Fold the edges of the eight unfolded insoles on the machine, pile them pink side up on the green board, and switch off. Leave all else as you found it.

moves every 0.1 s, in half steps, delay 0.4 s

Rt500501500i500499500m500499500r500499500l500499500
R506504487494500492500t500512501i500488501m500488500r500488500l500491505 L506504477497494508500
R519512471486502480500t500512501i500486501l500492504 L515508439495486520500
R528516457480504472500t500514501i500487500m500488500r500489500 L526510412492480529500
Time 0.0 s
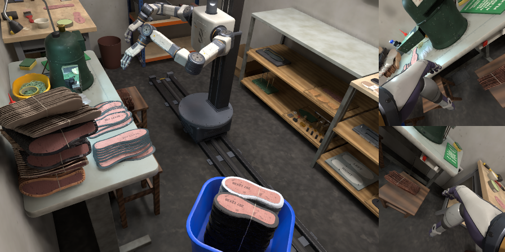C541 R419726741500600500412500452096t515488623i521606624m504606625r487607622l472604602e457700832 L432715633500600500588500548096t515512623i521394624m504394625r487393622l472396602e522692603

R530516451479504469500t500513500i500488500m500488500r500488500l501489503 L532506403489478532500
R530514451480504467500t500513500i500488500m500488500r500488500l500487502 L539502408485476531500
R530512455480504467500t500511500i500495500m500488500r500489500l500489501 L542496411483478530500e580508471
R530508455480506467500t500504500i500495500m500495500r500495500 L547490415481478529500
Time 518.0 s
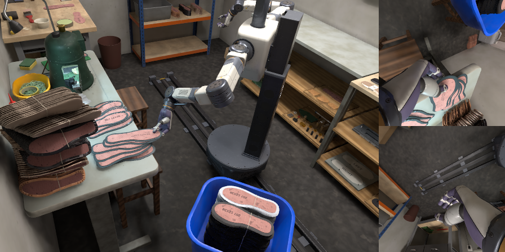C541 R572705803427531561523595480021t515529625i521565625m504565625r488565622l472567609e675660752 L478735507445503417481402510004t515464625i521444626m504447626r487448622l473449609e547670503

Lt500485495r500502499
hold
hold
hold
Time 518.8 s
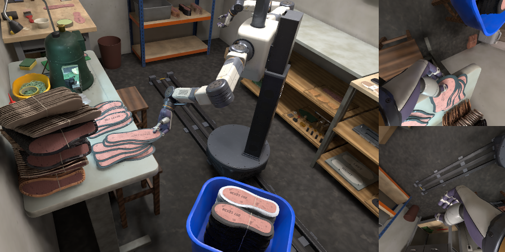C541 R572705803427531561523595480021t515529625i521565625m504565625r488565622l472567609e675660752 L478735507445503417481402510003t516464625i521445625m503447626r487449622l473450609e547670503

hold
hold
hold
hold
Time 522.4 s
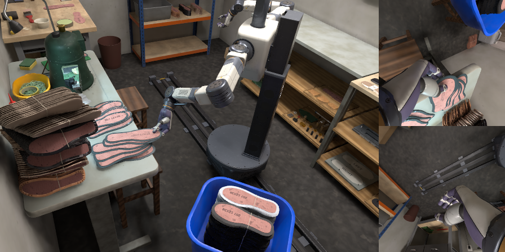C541 R572705803427531561523595480021t515529625i521565625m504565625r488565622l472567609e675660752 L478735507445503417481402510003t514464625i521445626m504447626r487449622l473450609e547670503

Lt501505500i500493500r501491499l500488500
Lm500494500r501492499
Lt501499500r500496500l501495499
hold
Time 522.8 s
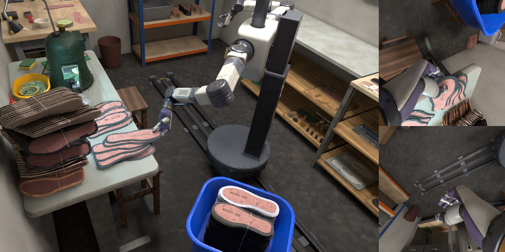C541 R572705803427531561523595480021t515529625i521565625m504565625r488565622l472567609e675660752 L478735507445503417481402510009t514467625i521442626m504444626r487446622l472448609e547670503

hold
hold
hold
L504500506
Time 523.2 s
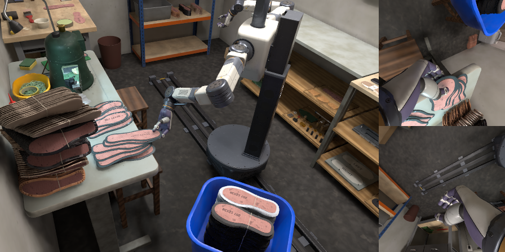C541 R572705803427531561523595480021t515529625i521565625m504565625r488565622l472567609e675660752 L478735507445503417481402510022t515472625i521435626m504435626r488435622l473434609e547670503

L511500512
L516500516
L515498518
L511498512
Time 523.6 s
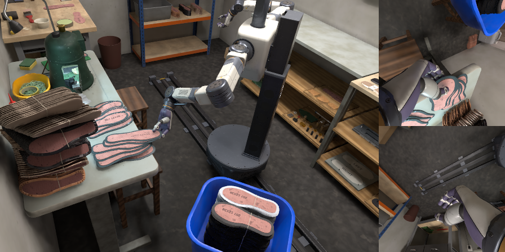C541 R572705803427531561523595480021t515529625i521565625m504565625r488565622l472567609e675660752 L478735507445503417481402510021t515471625i521435626m504435626r487435622l473433609e547670503

hold
hold
hold
hold
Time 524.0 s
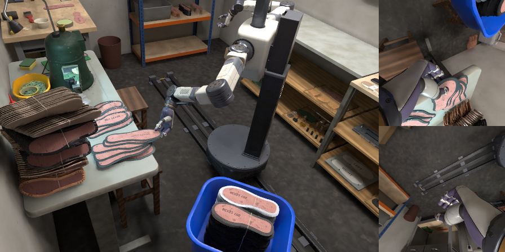C541 R572705803427531561523595480021t515529625i521565625m504565625r488565622l472567609e675660752 L480735510444503417481402510021t515471625i521435626m504435626r487435622l473433609e547670503

hold
hold
hold
hold
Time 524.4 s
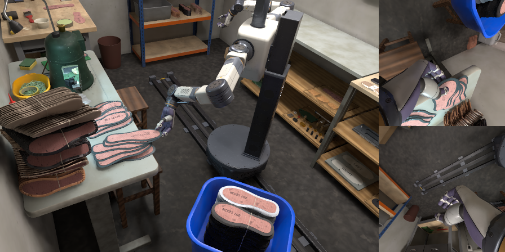C541 R572705803427531561523595480021t515529625i521565625m504565625r488565622l472567609e675660752 L481735511445503417481402510021t515471625i521435626m504435626r487435622l473433609e547670503

hold
hold
Lt500493500i500506500m500506500r500505500l500504500
L500502500r500506500
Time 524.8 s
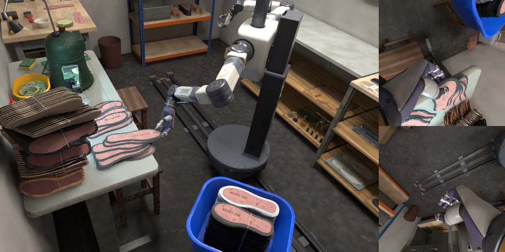C541 R572705803427531561523595480021t515529625i521565625m504565625r488565622l472567609e675660752 L481735511445503417481402510021t515471625i521435626m504435626r487435622l473433609e547670503

L498502499t500493499i500506499m500506499r500506500l500504500
Lt500493499i500506499m500506499r500506500l500504500
Li500505500m500506500r500506500l500504500
Lt500501500i500499500m500505500r500506500l500504500
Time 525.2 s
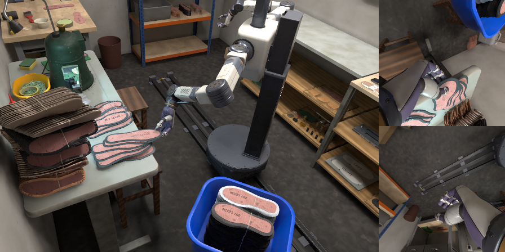C541 R572705803427531561523595480021t515529625i521565625m504565625r488565622l472567609e675660752 L481735511445503417481402510019t515470625i521436626m504436626r487435622l473433609e547670503

Lt500497499i500501500m500500499r500505500l500507500
Lt500492498i500503499m500500499
Lt501487496i500505498m500501499
Lt501489497
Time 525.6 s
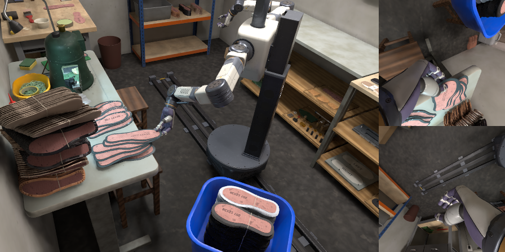C541 R572705803427531561523595480021t515529625i521565625m504565625r488565622l472567609e675660752 L481735510445503417481402510005t515463625i521443626m504444626r487445622l472440609e546670503

Li499506498m501504499r501503499l500502500
Lr501504498
Lt500492497m500504498
Lm500503498
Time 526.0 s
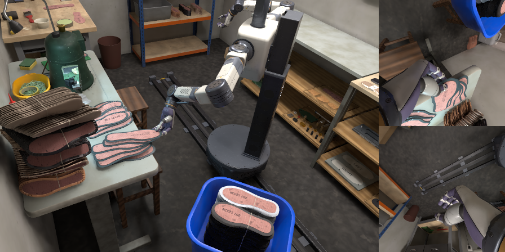C541 R572705803427531561523595480021t515529625i521565625m504565625r488565622l472567609e675660752 L481735510445503417481402510003t515461624i521443625m504444625r487448622l472446609e546670503

hold
hold
hold
Lm500502499r500501499
